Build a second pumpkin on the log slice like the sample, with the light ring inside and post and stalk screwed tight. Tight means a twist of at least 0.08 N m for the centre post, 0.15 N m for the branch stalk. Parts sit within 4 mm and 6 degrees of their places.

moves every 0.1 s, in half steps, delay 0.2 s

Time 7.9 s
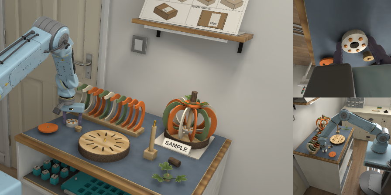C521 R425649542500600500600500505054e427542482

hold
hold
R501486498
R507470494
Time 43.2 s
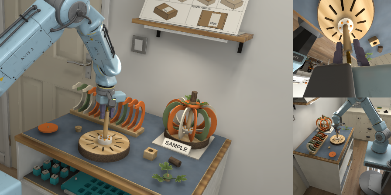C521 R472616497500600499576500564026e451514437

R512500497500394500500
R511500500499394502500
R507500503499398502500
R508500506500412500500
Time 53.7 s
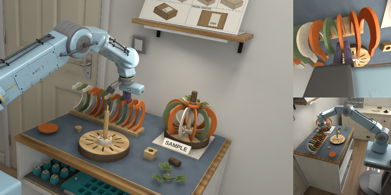C521 R490617545508599515589499454005e447541470

R493416490500490500500
R490394484500484500500
R488384479500480500500e492448464
R483388470500472500500
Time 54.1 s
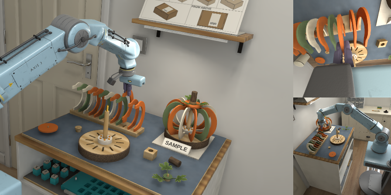C521 R490604544508599515590499457005e445535467

R476404461500462500500
R462436443500440500500
R450472427499422502500
R445506418499412502500
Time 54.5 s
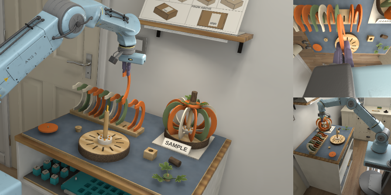C521 R486581537505598517597499477005e443523458

R442526414500408500500
R439534411500404500500
R439532411499404502500
R441534412499406502500
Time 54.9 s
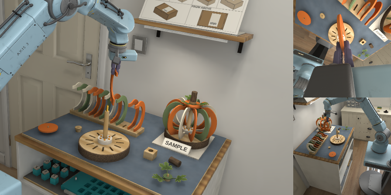C521 R474580520494599516592499540005e442510441

R442534410500404500500
R446534412500406500500
R451536419499406502500
R475540443499408502500
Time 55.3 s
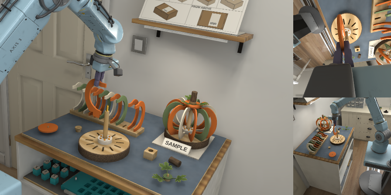C521 R461587500485599508543500590005e442503427

R502546470500412500500
R529552500500424500500
R541552516500442500500
R530546516500464500500
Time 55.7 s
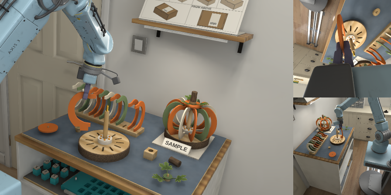C521 R455596487483599496474500597005e445504422

R514536508500486500500
R504522502
R502514501
R500506500500500500500
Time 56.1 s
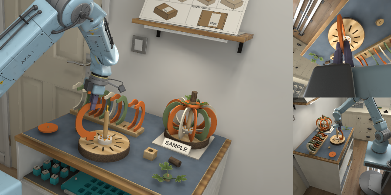C521 R461606490485598491447500585005e454512427

hold
hold
R500506500
R501512498
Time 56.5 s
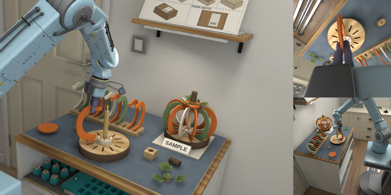C521 R462608490485598491447500585005e455513428

R501518498
R501518498e512512503
R500520500e512514503
R500520500e509512504
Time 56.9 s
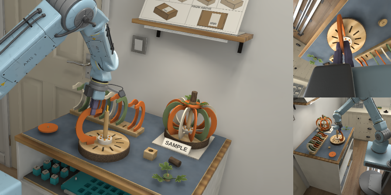C521 R462611489485598491447500585005e456514428

R500512500
R500504500
hold
hold
R500502500500500500510
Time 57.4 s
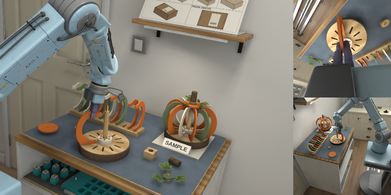C521 R462614489485598491447500585005e458516429

hold
R501500498
hold
R501496498
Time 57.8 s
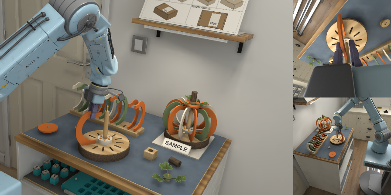C521 R462614489485598491447500585016e458516429

R500494500
R501480498
R502464501500502500500
R506464511500516500500
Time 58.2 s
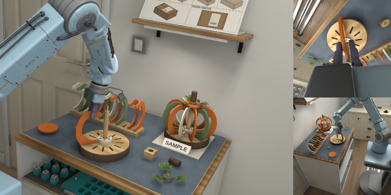C521 R462613489485598491447500585016e457516428

R510474526500534500500
R514486546500558500500
R518496561500578500500
R522500572500588500500
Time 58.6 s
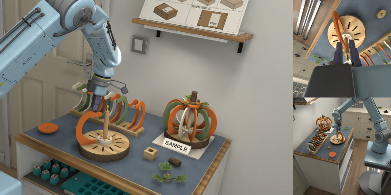C521 R464606493484598494463500593016e455513428

R523502574500590500500
R525502575500592500500
R527502576500594500500
R525500575501592498500
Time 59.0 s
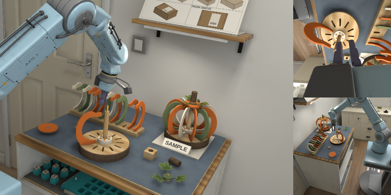C521 R468606508483598505529500596016e454517437

R526500573501592498500
R528500574500594500500
R526502573500592500500
R526502573501592498500
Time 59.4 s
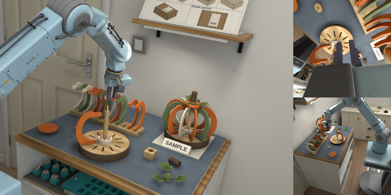C521 R474606525491599514584500554016e450521448

R525502571500590500500
R526502564500584500500
R523502556498574499500
R515502540498552499500
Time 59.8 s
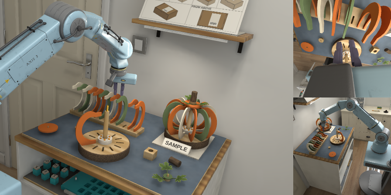C521 R480606541501599517599501489016e444528462

R508506526500534500500
R506508511501516498500
R503506503501504498500
hold
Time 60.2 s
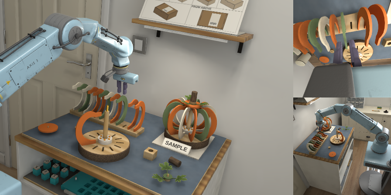C521 R482607548508599515589500455016e440536472

R501502498
hold
hold
R500508500
R500520500499502502500
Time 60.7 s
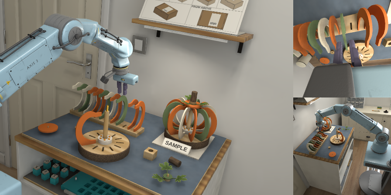C521 R483608549508599515589500454016e440537472

R503530499
R503534499
R501530498
R501524498
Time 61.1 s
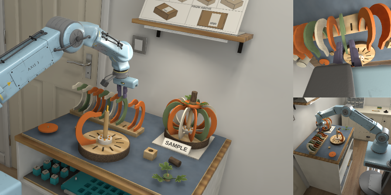C521 R483612548508599514589500454016e441539473

hold
R500502500
R500500500500500500484
hold
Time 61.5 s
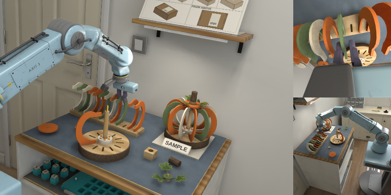C521 R483616548508599515589500454016e442540473

R500500500
hold
hold
hold
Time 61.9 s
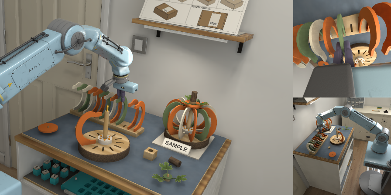C521 R483617548507599514589500453005e442540473

hold
hold
R500486500
R499470497
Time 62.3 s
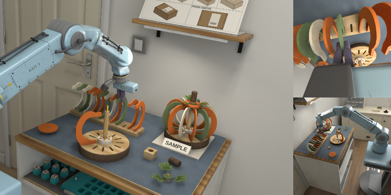C521 R483617548508599514589500453005e442540473

R491450485500498500500
R484436468500496500500
R471420447500492500500
R463420432500484500500
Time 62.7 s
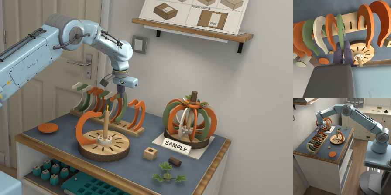C521 R482609546508599515589500454005e440537472

R459430422500462500500
R458448417499440502500e498424411
R462474424499422502500
R467496432500410500500
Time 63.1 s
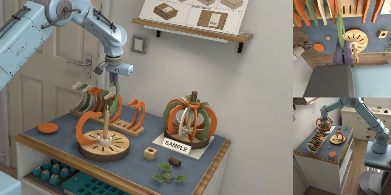C521 R474593531505599516596500474005e435517458

R470514440500406500500
R475520445500406500500
R476524445500404500500
R477524448500404500500
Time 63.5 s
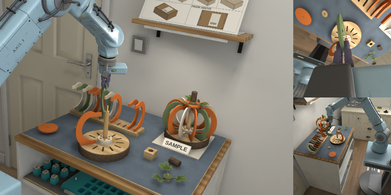C521 R467593516494599515592500539005e439509442

R477526448499404502500
R478526451499406502500
R480528452500414500500
R483530459500426500500
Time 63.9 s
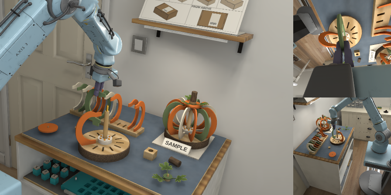C521 R462598505485599507543501590005e445508435

R490534474500452500500
R496532489500478500500
R499522497500492500500
R500512500
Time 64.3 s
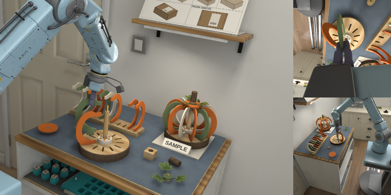C521 R459605497483599499498500600005e449510431

R500504500
hold
hold
hold
R501506498
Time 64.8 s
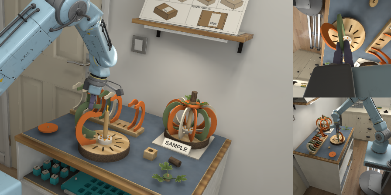C521 R459608497483599499496500600005e451511432

R501514498
R501518498
R500520500
R500520500
R500520500
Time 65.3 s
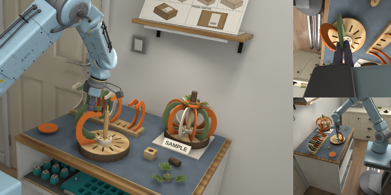C521 R459611497483599499496500600005e452513433

R500512500
hold
hold
R500500500500500500510
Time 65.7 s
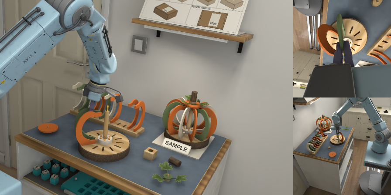C521 R459614497483599499496501600005e453514434

hold
R501500498
R501496498
R501486498
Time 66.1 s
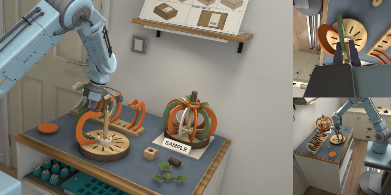C521 R459614497483599499496500600016e453514434

R500476500
R501466507500508500500
R503464517500520500500
R511476538500540500500
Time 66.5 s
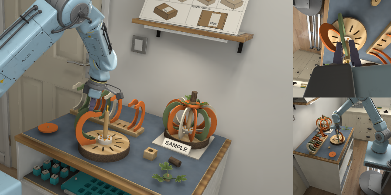C521 R459610497484599499497500600016e452513433

R517492558500562500500
R523502576500580500500
R524502583500590500500
R525502586500592500500
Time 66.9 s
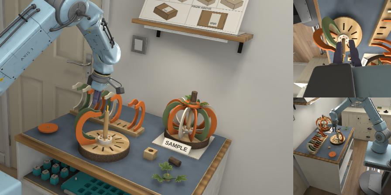C521 R462606507484599505533500594016e449512436

R527502587500592500500
R525502586500592500500
R527500587501594498500
R527502587501592498500
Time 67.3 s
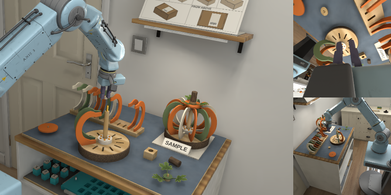C521 R467606525491599514585501552016e446518449

R526502582501590498500
R523502574500582500500
R520502562500570500500
R516504542501550498500
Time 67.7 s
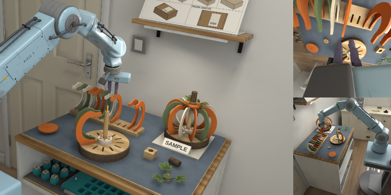C521 R473606543502599516599500486016e439526464

R510506526501530498500
R505506513500514500500
R500506504500504500500
R500504500
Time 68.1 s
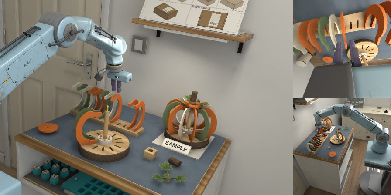C521 R476607552508599515589500455016e435536474

hold
hold
R503510499
R503520499
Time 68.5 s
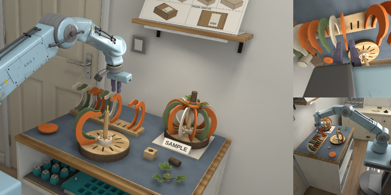C521 R476608552508599515589500454016e435536475

R503530499
R503534499500502500500
R503530499
R503522499
